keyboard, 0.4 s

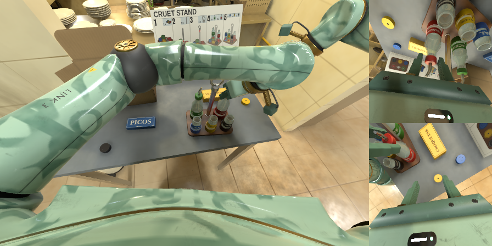R 294 313 372, -40 91 8, 20 0 98, 59. L 157 327 315, -17 86 47, -94 0 -34, 38. Base. Camera 467, 0 86 51, 100 0 0

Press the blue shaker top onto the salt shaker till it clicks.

R> a5 f11 w25 k2 e8 l3 L> r26 s5
